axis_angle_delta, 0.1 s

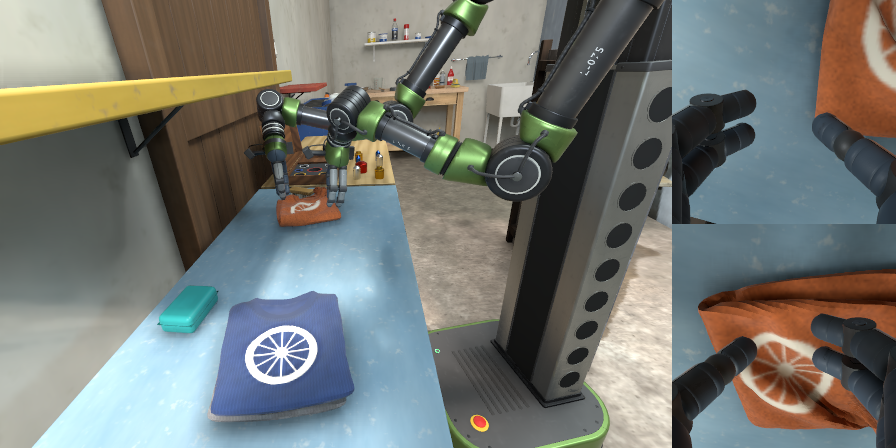R 614 -230 83, -2 9 -100, -2 -100 -9, 34, tips 0 -26 145, 12 25 147, -12 25 147. L 488 -124 88, 16 -1 -99, 3 -100 2, 35, tips 0 27 146, 12 -26 146, -12 -26 146. Base. Camera 596 661 389, -13 -89 -43, -98 17 -6

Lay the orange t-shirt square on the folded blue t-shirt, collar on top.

right position: -0.1 3.1 -0.7; rotation: -0.64 0.17 0.74 1.4; gripper: 3.5; thumb: 0.0 0.0 0.0; index: 0.0 0.0 0.0; middle: 0.0 0.0 0.0
left position: 0.0 -1.4 -0.9; rotation: 0.62 -0.79 0.02 0.7; gripper: 3.5; thumb: 0.0 0.0 0.0; index: 0.0 0.0 0.0; middle: 0.0 0.0 0.0
base: 0.0 0.0 0.0
